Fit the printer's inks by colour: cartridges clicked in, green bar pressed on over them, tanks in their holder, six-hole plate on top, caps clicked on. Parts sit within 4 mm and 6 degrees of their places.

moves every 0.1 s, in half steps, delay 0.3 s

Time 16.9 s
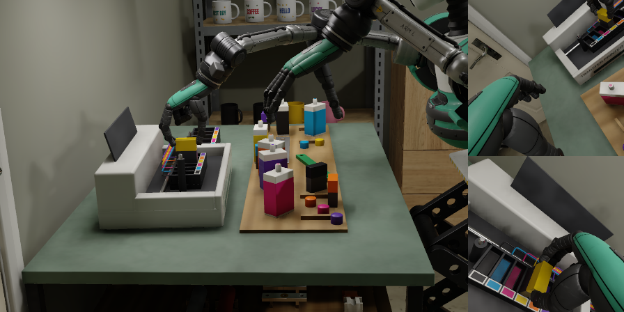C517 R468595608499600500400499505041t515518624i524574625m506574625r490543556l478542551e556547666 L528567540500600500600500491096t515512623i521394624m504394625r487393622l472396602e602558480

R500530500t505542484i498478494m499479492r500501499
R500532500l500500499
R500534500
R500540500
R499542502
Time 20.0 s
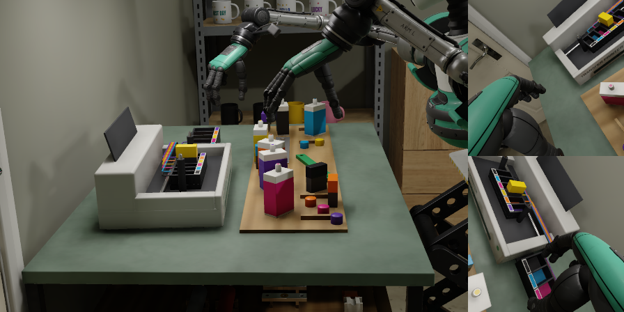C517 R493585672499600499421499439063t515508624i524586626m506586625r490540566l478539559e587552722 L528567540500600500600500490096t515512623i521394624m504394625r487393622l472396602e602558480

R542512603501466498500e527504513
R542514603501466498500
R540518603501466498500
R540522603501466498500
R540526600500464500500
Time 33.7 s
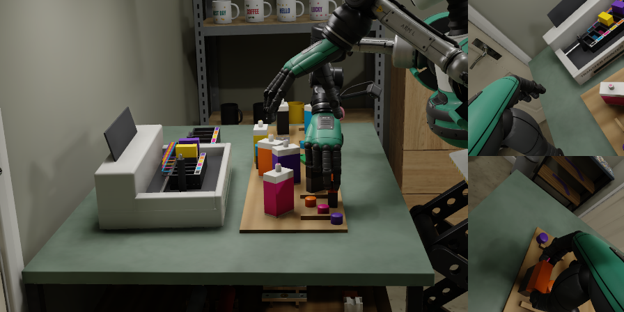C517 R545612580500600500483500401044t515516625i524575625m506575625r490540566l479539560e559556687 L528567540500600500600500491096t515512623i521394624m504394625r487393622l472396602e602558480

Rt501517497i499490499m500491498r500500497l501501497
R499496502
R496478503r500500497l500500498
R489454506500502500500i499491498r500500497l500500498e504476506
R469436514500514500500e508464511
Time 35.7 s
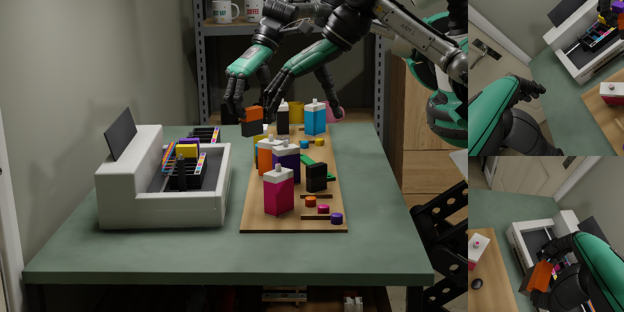C517 R503577599500600500418500443041t515518624i523574625m506575625r490542556l478541551e564537689 L528567540500600500600500490096t515512623i521394624m504394625r487393622l472396602e602557480

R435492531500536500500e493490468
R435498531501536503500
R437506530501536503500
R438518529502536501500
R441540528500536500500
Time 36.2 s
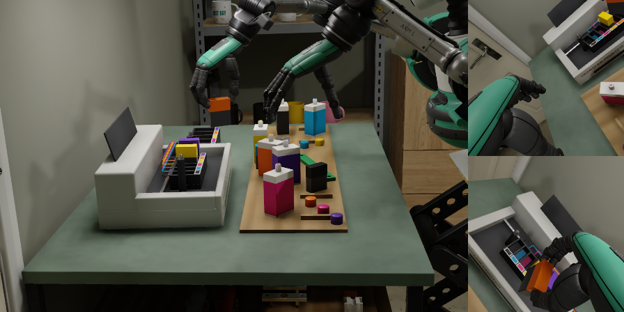C517 R486573607500600500404500473041t515518624i523574625m506575625r490542556l478541551e562535682 L528567540500600500600500491096t515512623i521394624m504394625r487393622l472396602e602558480

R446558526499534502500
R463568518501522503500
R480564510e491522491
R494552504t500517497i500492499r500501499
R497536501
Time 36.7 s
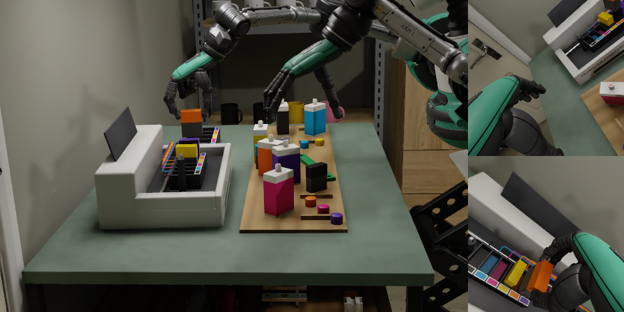C517 R470582615500600500400500504041t515518624i523574625m506575625r490542556l478541551e558539672 L528567540500600500600500491096t515512623i521394624m504394625r487393622l472396602e602558480

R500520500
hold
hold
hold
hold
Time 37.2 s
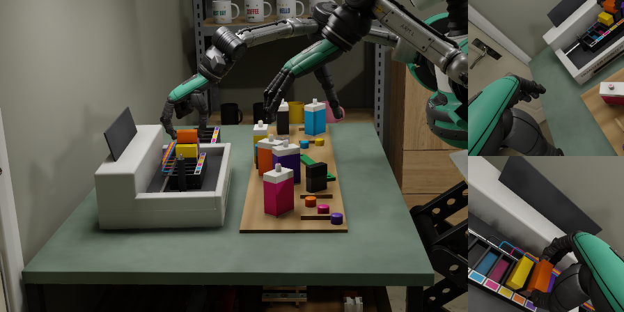C517 R468593615499600500400499505041t514518624i524574625m506575625r490543556l478541551e557543672 L528567540500600500600500491096t515512623i521394624m504394625r487393622l472396602e602558480

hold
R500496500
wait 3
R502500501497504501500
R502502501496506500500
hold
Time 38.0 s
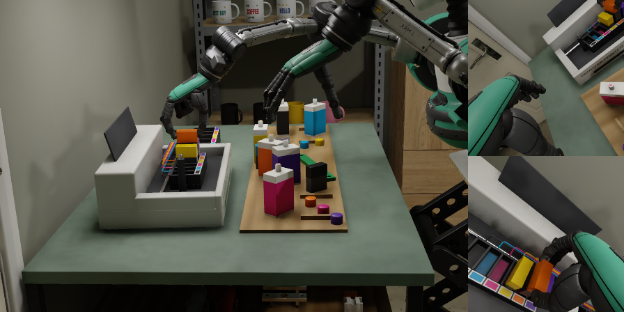C517 R468592615499600500400499505041t514518624i524574625m506575625r490543556l478541551e557543672 L528567540500600500600500491096t515512623i521394624m504394625r487393622l472396602e602558480

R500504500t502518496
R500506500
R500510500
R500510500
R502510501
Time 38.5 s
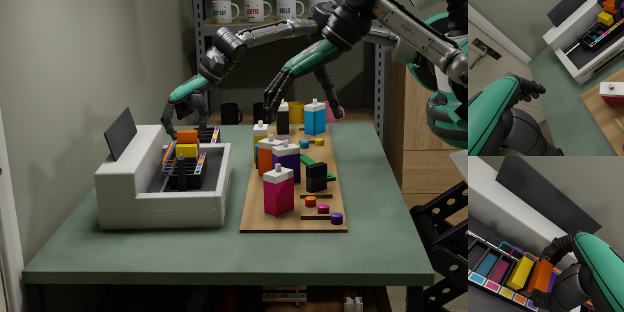C517 R468593615499600498400499508041t515519624i524574625m506575625r490543556l478541551e557544672 L528567540500600500600500491096t515512623i521394624m504394625r487393622l472396602e602558480

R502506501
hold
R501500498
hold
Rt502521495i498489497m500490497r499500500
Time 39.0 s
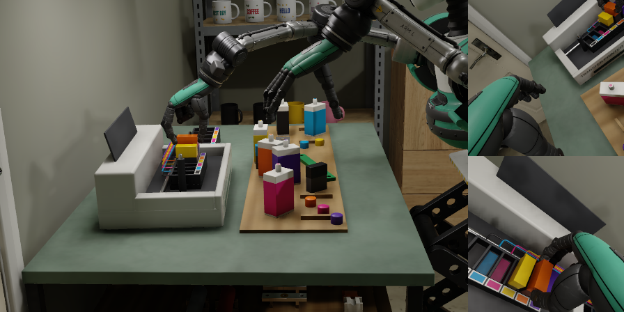C517 R468596615499600498400499508041t515519624i524574626m506575625r490543556l478541551e557545672 L528567540500600500600500491096t515512623i521394624m504394625r487393622l472396602e602558480

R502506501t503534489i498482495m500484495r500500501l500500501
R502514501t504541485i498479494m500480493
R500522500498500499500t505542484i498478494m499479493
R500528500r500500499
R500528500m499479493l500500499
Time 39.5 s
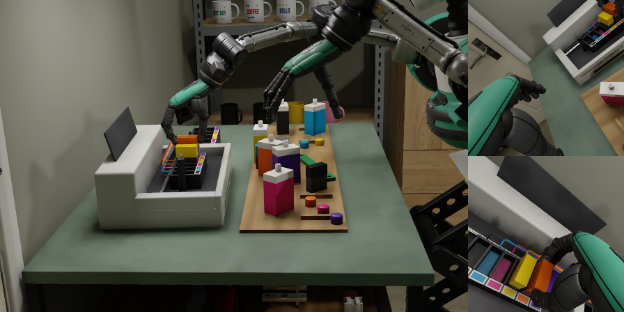C517 R468596615499600498400499508040t515519624i524574625m506575625r490543556l478541551e557545672 L528567540500600500600500491096t515512623i521394624m504394625r487393622l472396602e602558480

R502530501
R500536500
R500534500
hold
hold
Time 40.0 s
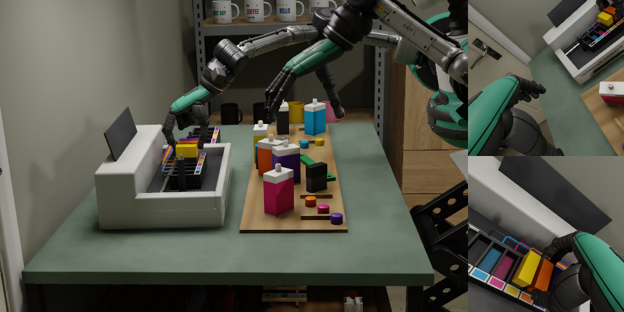C517 R468600615499600497400499508039t515520624i524574625m506575625r490543556l478541551e556547673 L529567540499600500600501491096t515512623i521394624m504394625r487393622l472396602e602558480

hold
R501516498501500498500t502522495i499489498m500489497e501496498
R502502501500500500500t500501500i500500501m500499500
R502500501t500499500i500501500m500501500
R502496501t500499500i500501500m500501500
R504474502t500499500i500501500m500501500
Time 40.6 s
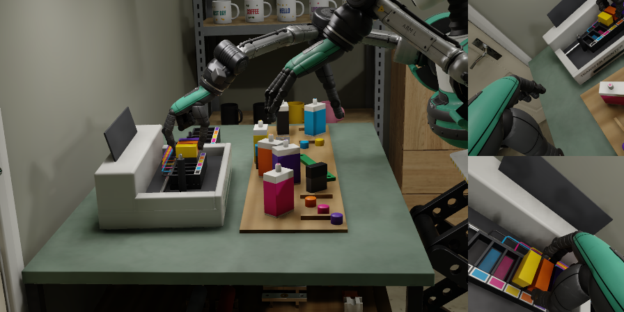C517 R468600615498600497400499508040t515520624i524575625m506575625r490543556l478541551e556547673 L528567540499600500600501491096t515512623i521394624m504394625r487393622l472396602e602558480

R507450508t500498500i500502500m500502500
R523434531t500491500i500508500m500508500r500499504l501499503
R540434556500502500500t500490500i500511500m500510500r500499503
R552446577500504500500i500507500m500506500r500498507l501498506e538460584
R560460585501504498500i499501500r500499504l500499503e547468588
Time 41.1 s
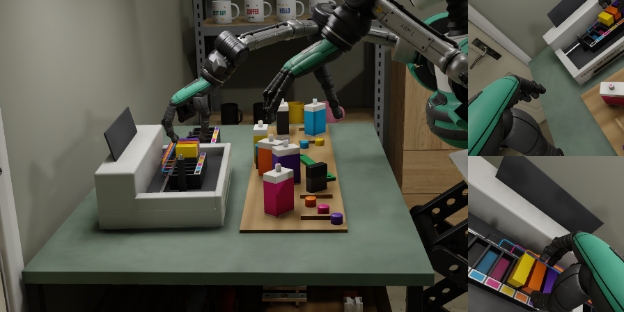C517 R470593617498600497400498507047t515517624i524578626m506579625r490543556l478541551e557544674 L528567540500600500600500491096t515512623i521394624m504394625r487393622l472396602e602558480

R564474589501504498500e553478591
R564486589502504496500i500499500r500500502l500500502e556492588
R563486591501504498500e561498586
R565494592501504498500r500500502e564506581
R565492592501504498500r500500502l500500502e574506578
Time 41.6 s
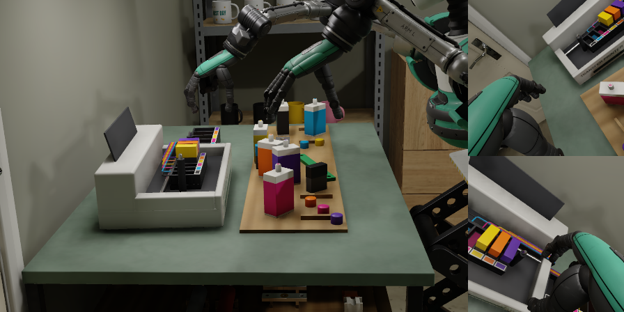C517 R484582637498600498401498510063t515507624i523586626m506586625r490541562l478539556e567536695 L528567540500600500600500490096t515512623i521394624m504394625r487393622l472396602e602558480

R567500593500504496500
R566502590500504496500t500501500l501500501
R566502590501504498500
R565506592501504498500
R565506592501504498500
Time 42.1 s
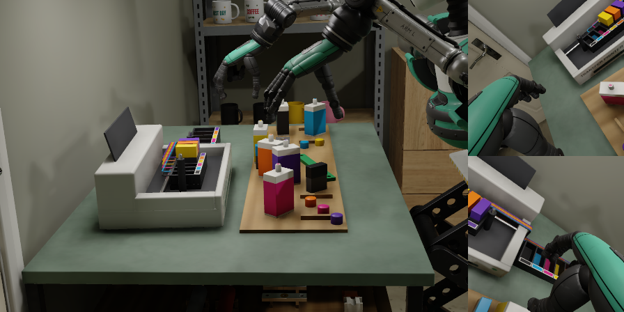C517 R500580661498600498401499514064t515507624i524586626m506586625r490541565l478539559e585537717 L528567540500600500600500491096t515512623i521394624m504394625r487393622l472396602e602558480

R563508593501504498500e590536540
R560510594501504498500
R553512595501504498500
R547514599
R544516600501504498500
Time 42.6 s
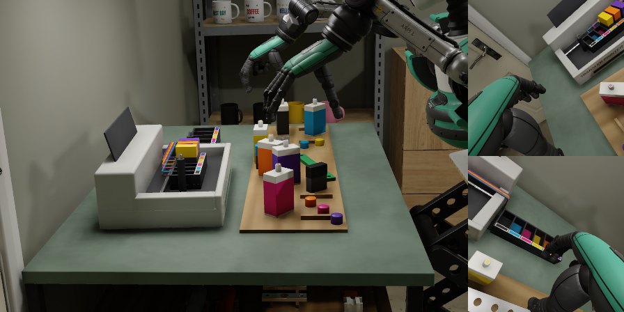C517 R517582685498600498402499518063t515508624i524586626m506586625r490541565l479539559e607547731 L528567540500600500600500490096t515512623i521394624m504394625r487393622l472396602e602558480

R548516600501504498500
R553518595503504499500
R559520591503504499500
R564522585501504498500e570552486
R570526581501504498500e571556480
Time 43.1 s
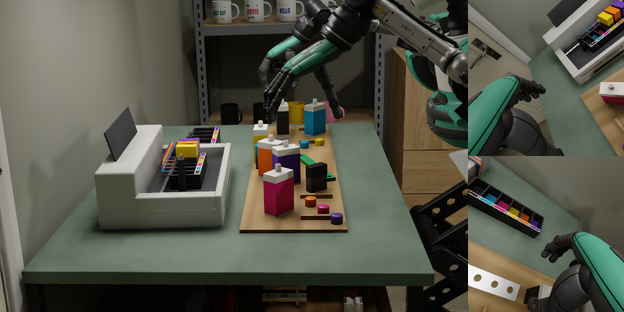C517 R529586711499600499402499521063t515508624i524586626m506586625r490541565l479539559e628560735 L528567540500600500600500490096t515512623i521394624m504394625r487393622l472396602e602558480

R576530569e574556473
R580534559501504498500e575554467
R567538551
R546540543
R523538531
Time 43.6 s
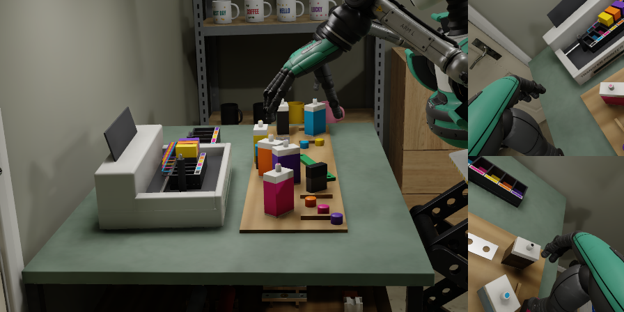C517 R547593732499600500403499524063t515508624i524586626m506586625r490541565l479539559e648574731 L528567541500600500600500490096t515512623i521394624m504394625r487393622l472396602e602558480

R508532515
R503518504
hold
hold
R500500500500502500500
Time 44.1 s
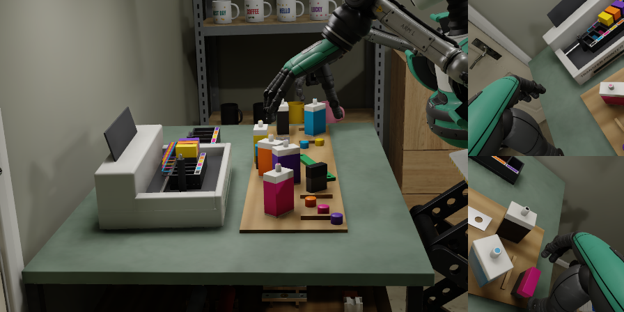C517 R556603740500600500403500525063t515508624i524586626m506586625r490541566l479539559e659581725 L528567540500600500600500491096t515512623i521394624m504394625r487393622l472396602e602558480

hold
hold
R499516502t500504500i500498500m500497500
R496532503t500506500i500496500m500495500
R499538502i500496500m500495500e507508494
R500534500t500505500i500496500m500495500e510508493
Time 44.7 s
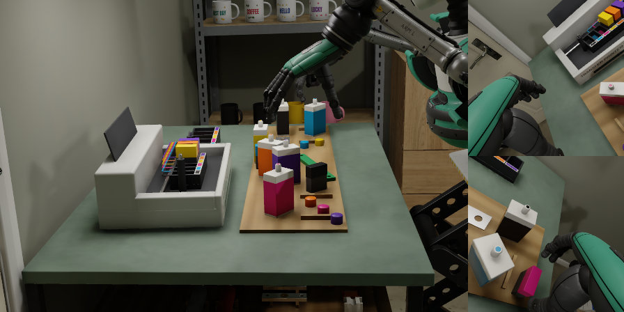C517 R556603740500600500403500526063t515508624i524586626m506586625r490541566l479539559e659581725 L528567540500600500600500491096t515512623i521394624m504394625r487393622l472396602e602558480

R500526500t500504500i500495500m500495500e507508494
R500516500t500504500i500495500m500495500
R500508500t500504500i500495500m500495500
R500504500t500504500i500494500m500495500
Rt500499500i500494500m499500500
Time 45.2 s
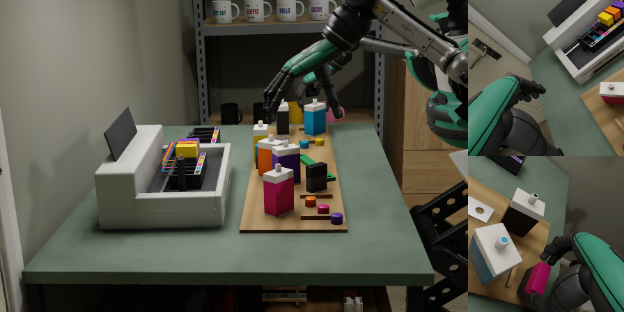C517 R555611740500600500403500526049t515515624i524580626m506579625r490541566l479539559e660582724 L528567540500600500600500490096t515512623i521394624m504394625r487393622l472396602e602558480

Rt500502500i500498500m500499500
Rt501510499i499496499m500496499r500500499l500500499
Rt502518497i499494498m500492498r500500497l500500497
Rt502518497i499492498
Rt501518497i499491499m500491498r499500497l501500497
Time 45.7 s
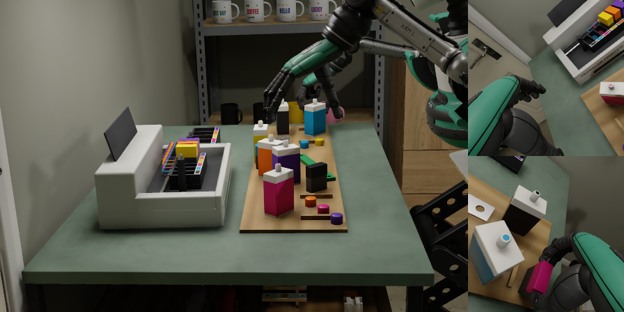C517 R555612740500600500403500526044t515516624i524574626m506575625r490541566l479539559e661582724 L528567540500600500600500491096t515512623i521394624m504394625r487393622l472396602e602558480

Ri499491499r499500497l501501498
Rl501501498
R500488500i499491498r500501497l500500498
R500464500
R498434499r500501497l500500498
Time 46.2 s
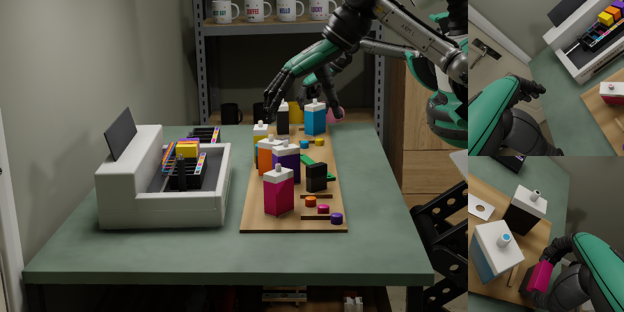C517 R555612740500600500403500526041t515518624i524574626m506574625r490541561l479540555e661582724 L528567540500600500600500491096t515512623i521394624m504394625r487393622l472396602e602558480

R498406499e475488517
R491398487e466484522
R478402468r500501498l500501499e454472527
R460418448500498500500e442462530
R445436437500496500500
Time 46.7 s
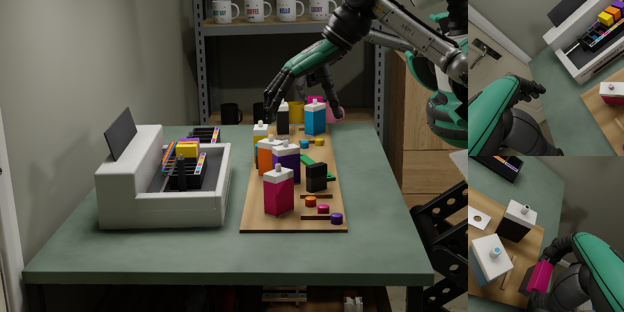C517 R555600740500600500403500526041t515518624i524574625m506574625r490542558l479540552e658580726 L528567540500600500600500491096t515512623i521394624m504394625r487393622l472396602e602558480

R436450428500496500500
R434460423500496500500
R438466416500496500500
R442472411500496500500
R446476407500496500500
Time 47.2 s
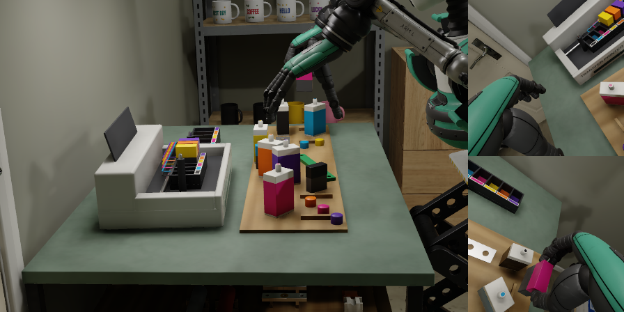C517 R545580727500600500403500524041t515518624i524574625m506574625r490542556l478541551e643570733 L528567540500600500600500491096t515512623i521394624m504394625r487393622l472396602e602558480

R452478405499496502500
R453480403499496502500e432446490
R452482405500496500500
R448482408500496500500
R444488408500496500500
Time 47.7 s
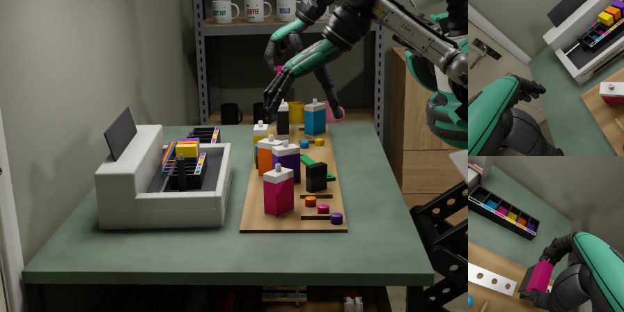C517 R530573703500600500402500520041t515518624i524574625m506574625r490542556l478541551e624557735 L528567540500600500600500491096t515512623i521394624m504394625r487393622l472396602e602558480

R441490409499496502500
R441492409499496502500
R441492409499496502500e423456451
R439494408499496502500
R441494409499496502500
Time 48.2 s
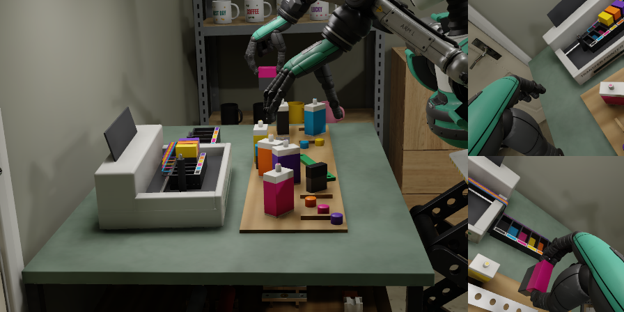C517 R516569679501600500401501517041t515518624i524574625m506574625r490542556l478541551e603543728 L528567540500600500600500491096t515512623i521394624m504394625r487393622l472396602e602558480

R441500409500496500500
R441500409500496500500e434478429
R441502409499496502500e438482425
R441504409499496502500e439490419
R441508409499496502500e442498416
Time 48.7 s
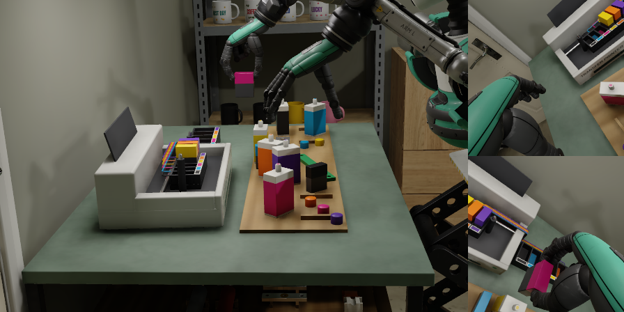C517 R501568654501600500401501513041t515518624i524574625m506574625r490542556l478541551e583534713 L528567540500600500600500491096t515512623i521394624m504394625r487393622l472396602e602558480

R441510409499496502500e446504411
R440514410501496503500e451510407
R442520411501496503500e457514403
R442526411499496502500e463522399
R444538417499496502500e468532399
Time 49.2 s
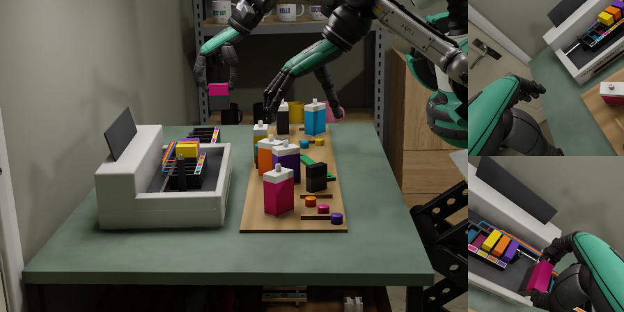C517 R485570630501600500400501510041t515518624i524574625m506574625r490542556l478541551e567531691 L528567540500600500600500491096t515512623i521394624m504394625r487393622l472396602e602558480

R448550423499496502500e475542402
R459558441e482548425
R477564465501498503500e485552460
R491558487t502518497r500501500l500501499e488550492
R496546498
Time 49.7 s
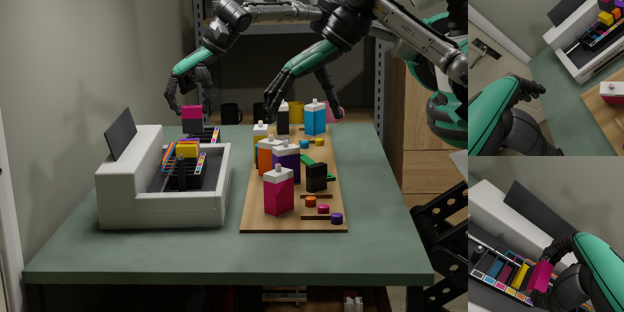C517 R471579607501600500400501506041t515518624i524574625m506574625r490542556l478541551e558538664 L528567540500600500600500491096t515512623i521394624m504394625r487393622l472396602e602558480

R498528504
hold
hold
R500498500
hold
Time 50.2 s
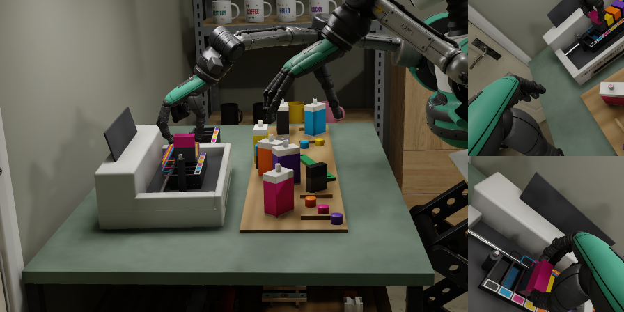C517 R468592602501600500400501505041t515518624i524574625m506574625r490543556l478542551e555549659 L528567540500600500600500490096t515512623i521394624m504394625r487393622l472396602e602558480

hold
R499502502498500499500
R499506502
R501510503
R501510503
R499510502
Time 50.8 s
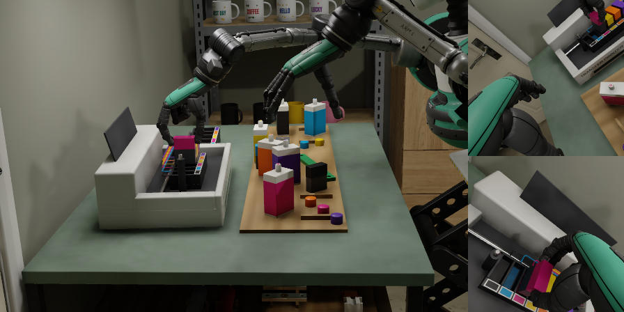C517 R468593602501600500400501505041t515518624i524574625m506574625r490543556l478542551e555549659 L528567540500600500600500491096t515512623i521394624m504394625r487393622l472396602e602558480

R500510500
hold
hold
hold
R500508500t503529492i499487497m499486495l501500501
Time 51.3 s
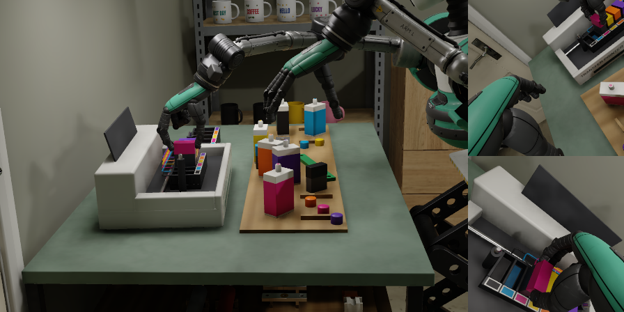C517 R468596602501600500400501505041t515518624i524574625m506574625r490543556l478542551e555550660 L528567540500600500600500491096t515512623i521394624m504394625r487393622l472396602e602558480

R500516500t504541485i498480495m499480493
R502524501t504542484m499480492
R499530502501500498500t504543484i498479495m499479493
R499532502t504542484i498478494m499479492
R500534500
R500540500
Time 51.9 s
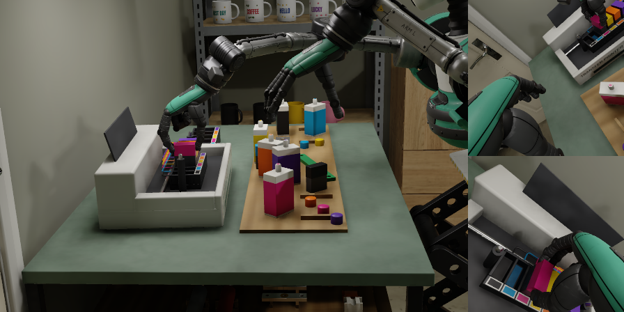C517 R468597602500600499400500505039t515519624i524574625m506574625r490543556l478542551e555551660 L528567540499600500600501490096t515512623i521394624m504394625r487393622l472396602e602558480

R499542502
R500534500
hold
hold
hold
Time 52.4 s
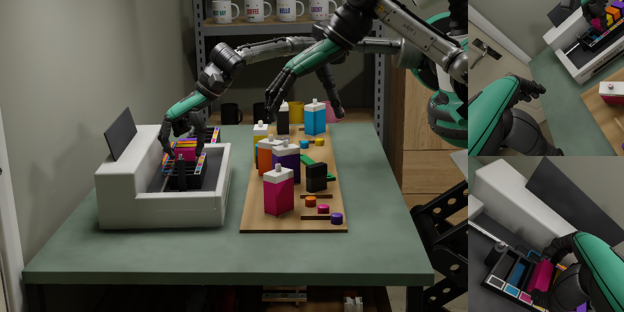C517 R468600603500600499400500505039t515519624i525573625m505574625r490543556l478542551e555553660 L529567540499600500600501490096t515512623i521394624m504394625r487393622l472396602e602558480

R500516500501500498500t502522495i498488498m500489497
R500502500500500500500t500501500i500500501m500499500
R500500500t500499500i500501500m500501500
R502498501t500499500i500501500m500501500
R502482501t500499500i500502500m500502500
R502462501t500499500i500503500m500502500
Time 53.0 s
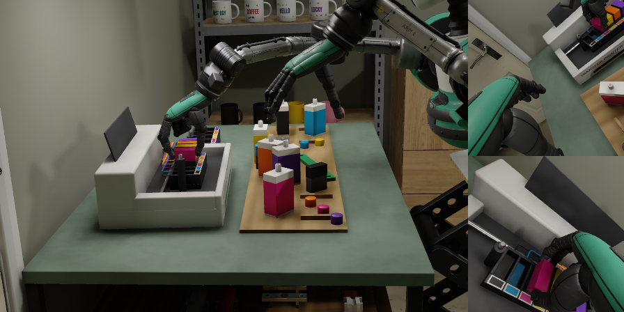C517 R468600602500600499400500506041t515518624i524574626m505574625r490543556l478542551e555553660 L528567540500600500600500491096t515512623i521394624m504394625r487393622l472396602e602558480

R500440500t500492500i500508500m500508500r500498503l500498502
R500430500t500490500i500510500m501511500r500499503l500499503e506466487
R500436500t500493500i499507500m501507500r500498506l501498506e508466488
R500454500l500499504
R500486500r500500503l500500503
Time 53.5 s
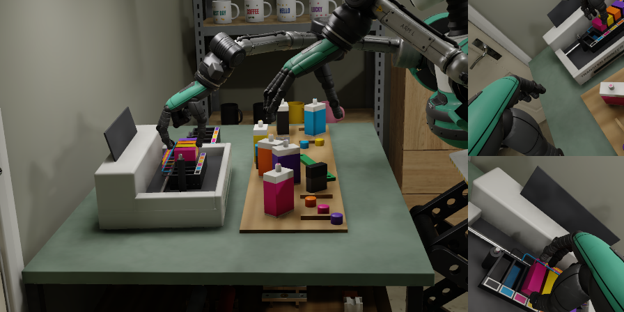C517 R468593603500600499400500505050t515514624i524579626m505579625r490543557l478541552e555550660 L528567540500600500600500491096t515512623i521394624m504394625r487393622l472396602e602558480

R500508500r500500502l500500502
R500514500r500500502
R500506500t500501500
Rr500500502l500500501
Rr500499501
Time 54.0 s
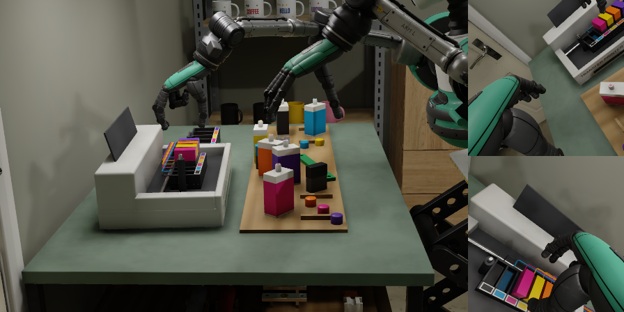C517 R468584603500600499400500505064t515507624i523586626m506586625r490541563l478540558e556546659 L528567540500600500600500490096t515512623i521394624m504394625r487393622l472396602e602557480

R502498501r500499501 L500498500
R503484499499500502500e500510500 L502486501e500492500
R503462499e503514493 L504468500499500502500e502476501
R503446499e507506479 L504452500e502464501
R504446500e512498470 L504448500e492466503
R502456501e514490469 L502454501e489474506
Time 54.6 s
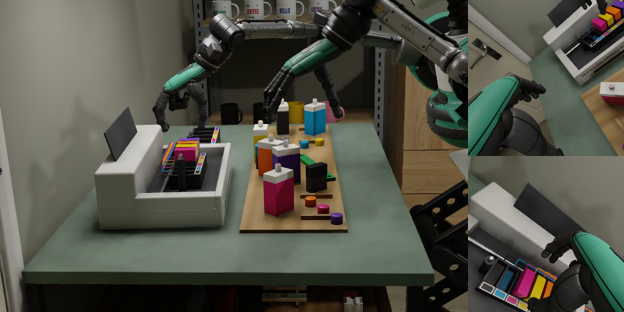C517 R468584602500600499400500505063t515508624i523586626m506586625r490540566l478539559e556547659 L528566540500600500600500491096t515512623i521394624m504394625r487393622l472396602e602557480

R497464501e516482470 L497464501e493476506
R496472500e518482466 L496468500e493478506
R498484499e518486466 L497478501501500498500e500478504
R498498499e513498477 L497494501
Re505504489
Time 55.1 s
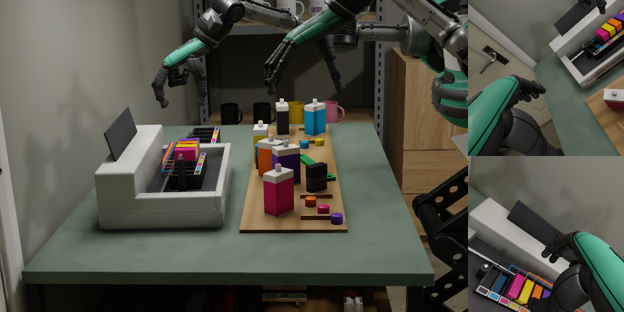C517 R468571603499600499400500505063t515508624i523586626m506586625r490540566l478539559e559545652 L529554540499600500600501491096t515512623i521394624m504394625r487393622l472396602e600549481

hold
R497496501500500500500
hold
hold
Lr500504501
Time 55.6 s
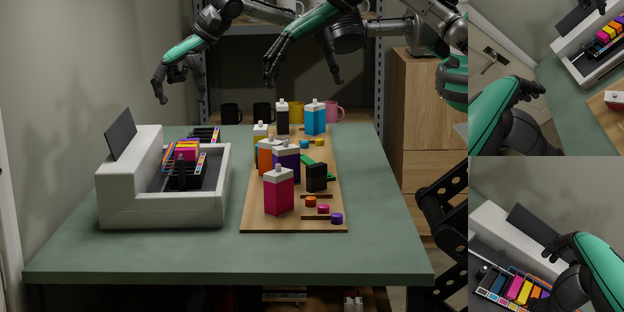C517 R468570602500600499400500505063t515508624i523586626m506586625r490540566l478539559e562544647 L528552540500600500600500491096t515512623i521394624m504394625r487393622l472396602e601546481

Li501500500m501500500r500524499l501512505
Li502500500m502500500r501558481l504543504
Li502500500r502559455l507562480
Lr503537450l505549456
Lr501510469l503521458
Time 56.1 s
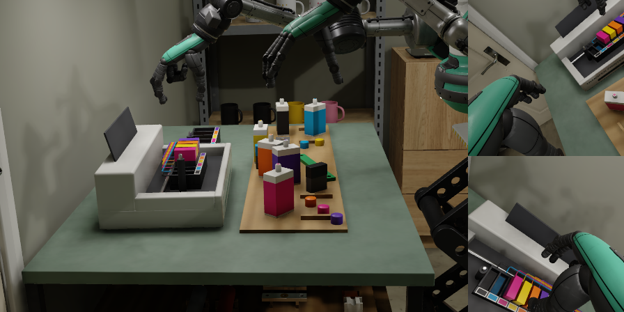C517 R468569603500600499400500505063t515508624i523586626m506586625r490540566l478539559e561544647 L528551540500600500600500491096t515512623i521394624m504394625r488402623l472398604e600546481

Lr501501490
Lr500500498l500499492
R505494504 Lt500497501i501507501m500504500r500499495l500499496
R516484518 Lt500491501i501513501m500509500
R530476536e491512571 L502500505500498500500t500489501i500514500m500512500
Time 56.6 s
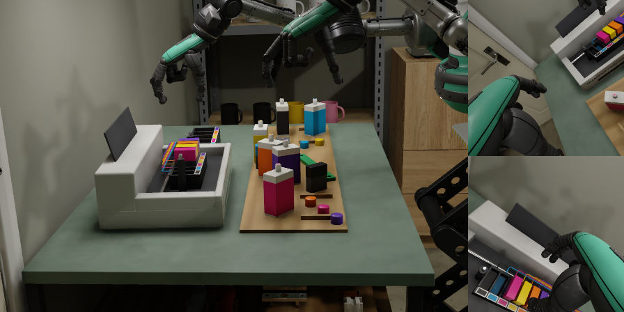C517 R468569603500600499400500505063t515508624i523586626m506586625r490540566l478539559e561544647 L528551540500600500600500491096t515512623i523394624m506394625r490460571l479462564e600546481

R550476559e494514608 L502502523500494500500t500489500i500512500m500512500r500500499
R565482574e503522621 L496506547500488500500t500488500i500505500m500512500
R570486581499502497500e515530615 L473514567503486504500t500492501i500505500m500504500
R569490583 L454526580506486507500t500498500i500501500
R569490583 L451534585506486505500t500497500i500502500m500502500
